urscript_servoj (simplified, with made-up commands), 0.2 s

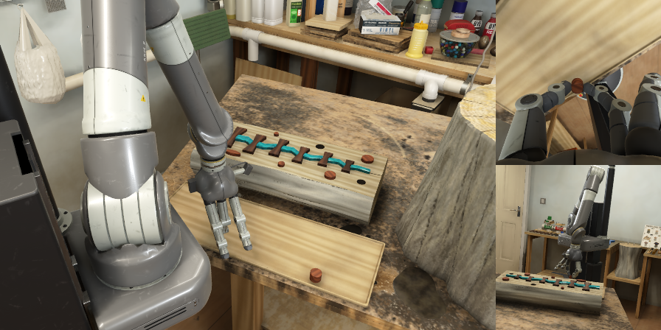R joints -70 27 -31 142 30 23 97, 309 199 71, 0 -5 -100, -11 -99 5, 19, tips 0 -24 176, 30 117 163, 0 18 178, -30 120 161. Torso joints 843. Base. Camera -34 -510 794, 43 70 -57, 85 -52 0
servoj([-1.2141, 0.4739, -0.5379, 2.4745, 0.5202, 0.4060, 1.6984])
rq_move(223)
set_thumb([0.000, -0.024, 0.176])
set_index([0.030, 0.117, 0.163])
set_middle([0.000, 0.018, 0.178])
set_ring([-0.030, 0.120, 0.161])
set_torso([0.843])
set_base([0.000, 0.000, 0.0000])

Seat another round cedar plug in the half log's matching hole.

servoj([-1.1669, 0.4676, -0.6285, 2.3792, 0.3879, 0.5391, 1.6442])
rq_move(248)
set_thumb([0.000, -0.015, 0.173])
set_index([0.030, 0.111, 0.168])
set_middle([0.000, 0.005, 0.173])
set_ring([-0.030, 0.111, 0.168])
